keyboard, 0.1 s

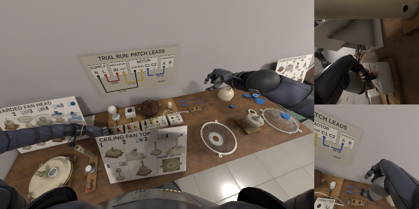R 250 340 412, -26 92 30, 1 -31 95, 14, tips 15 26 125, 15 68 126, 7 43 74, -10 40 66, -21 40 59. L -309 637 311, 50 61 62, -81 8 58, 0, tips 13 -37 124, 16 -56 126, 7 -44 64, -10 -41 57, -22 -41 52. Base. Head 0 50. Camera 712, 0 76 64, 100 0 0

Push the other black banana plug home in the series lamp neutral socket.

L> f1 w1
